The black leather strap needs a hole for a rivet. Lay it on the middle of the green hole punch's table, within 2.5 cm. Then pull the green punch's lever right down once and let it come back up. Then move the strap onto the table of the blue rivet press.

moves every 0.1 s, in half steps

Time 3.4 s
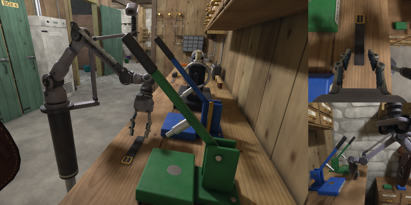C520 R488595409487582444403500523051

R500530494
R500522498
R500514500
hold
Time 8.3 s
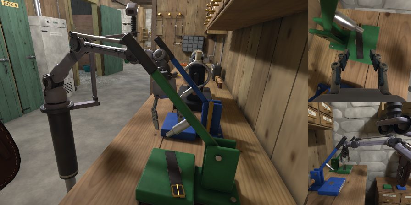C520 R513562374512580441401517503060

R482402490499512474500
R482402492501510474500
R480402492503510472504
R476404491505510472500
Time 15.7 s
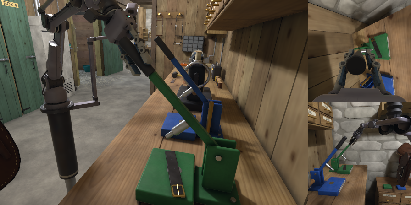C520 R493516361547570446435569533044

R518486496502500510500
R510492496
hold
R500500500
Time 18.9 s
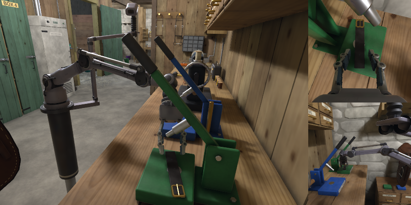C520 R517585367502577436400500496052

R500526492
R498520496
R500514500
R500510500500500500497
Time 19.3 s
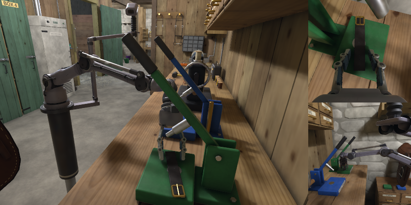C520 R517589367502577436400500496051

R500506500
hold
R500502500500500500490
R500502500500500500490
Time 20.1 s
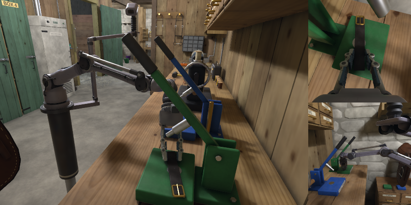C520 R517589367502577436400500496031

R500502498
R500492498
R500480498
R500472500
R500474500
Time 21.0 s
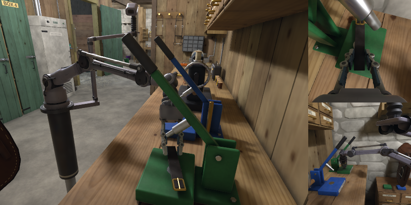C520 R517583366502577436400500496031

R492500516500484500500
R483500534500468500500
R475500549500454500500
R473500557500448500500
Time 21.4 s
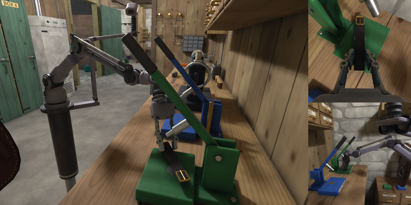C520 R513583374519576438405500470031

R475500559500444500500
R479500557502444500500
R483500556502444500500
R487500556500444500500
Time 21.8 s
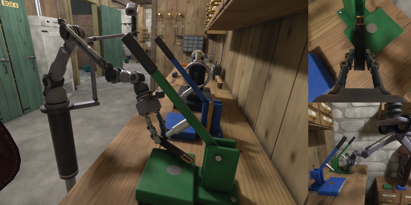C520 R509583387543576452425500434031

R491502556500442500500
R495502554500442500500
R499500550500442502500
R505500550500442502500
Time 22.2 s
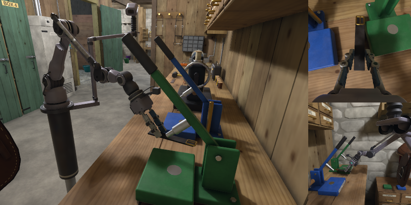C520 R508583399559577474460500408031

R511500550500442500500
R513500548500442500500
R517502548500442500500
R519502548500442500500
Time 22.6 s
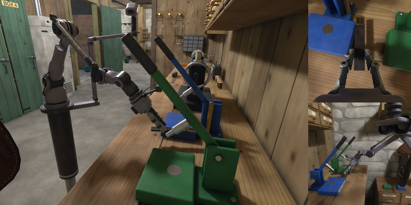C520 R511584409564577501502500400031

R523500547500442500500
R525500545500444500500
R531500543500442500500
R535498541500442498500
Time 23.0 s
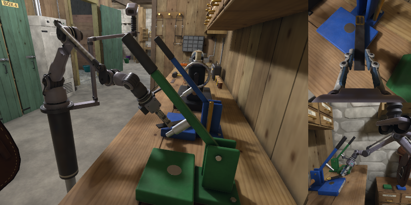C520 R517584419557577528544500410031

R537498539500444498500
R541500537500448500500
R541504533500454500500
R537508527500462500500
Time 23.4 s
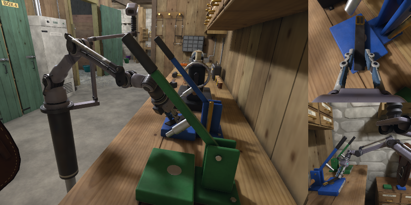C520 R525584427543577547574500433031

R528516517502476500500
R518522510502488498500
R510522504500496498500
R504518502
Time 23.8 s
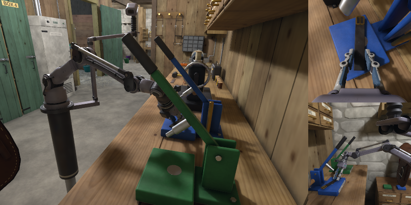C520 R529589429539577551580500440031

hold
R500504498
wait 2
R500504498500500500525
hold
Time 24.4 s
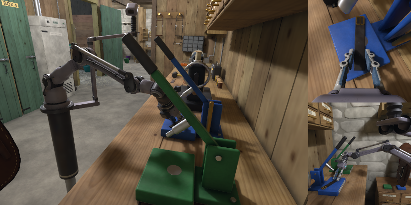C520 R529589429539576551580500440035

hold
hold
hold
hold
R494494494
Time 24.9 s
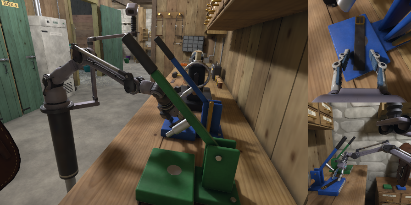C520 R529589429539576551580500440056

R482482484
R463468477500500500504
R443460475
R429458476500500500504
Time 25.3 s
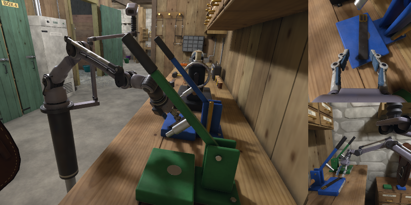C520 R519582423539576551580500440063

R422460482
R428464488500500502504
R436470492
R448476495
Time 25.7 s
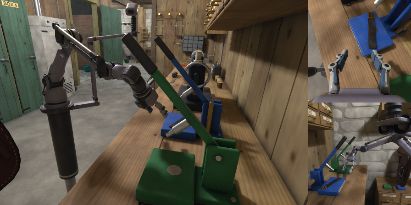C520 R504575421539577551580500440068

R460482497
R476488499
R490496500
hold
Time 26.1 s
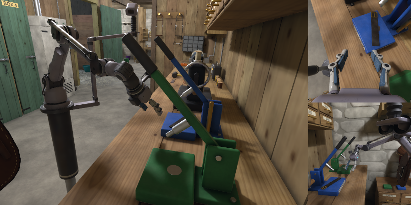C520 R500573421539577551580500440068

R500500500
hold
hold
hold
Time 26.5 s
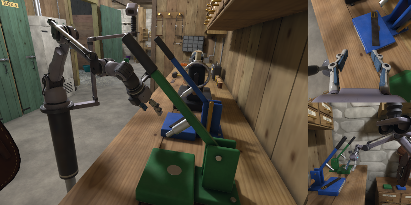C520 R500573421538577551580500440068

hold
hold
hold
hold
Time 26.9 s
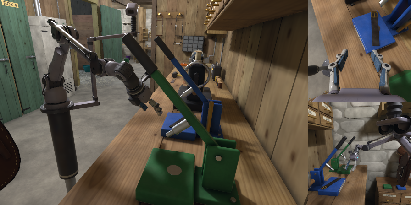C520 R500573421538577551580500440068

done
